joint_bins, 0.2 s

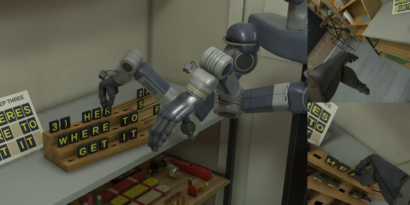R joints 18 40 7 95 -35 -102 31, 476 -479 142, 1 -7 -100, 28 -96 7, 4, tips 15 36 124, 24 55 126, 6 55 125, -10 43 56, -22 42 51. L joints -56 76 53 104 -60 -98 -32, 505 115 261, 0 0 -100, -100 0 0, 96, tips 15 12 123, 21 -106 124, 4 -106 125, -13 -107 122, -28 -104 102. Torso joints 562. Base. Camera 1078 1219 843, -40 -85 -36, -91 42 2

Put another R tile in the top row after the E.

128 129 128 128 128 127 127 20 128 124 129 128 131 129 128 131 128 128 128 128 128 128 128 128 128 128 128 128 128 128 255 128 128 128 128 128 128 128 128 128 128 128 128 128 128 128 128 128 128 128
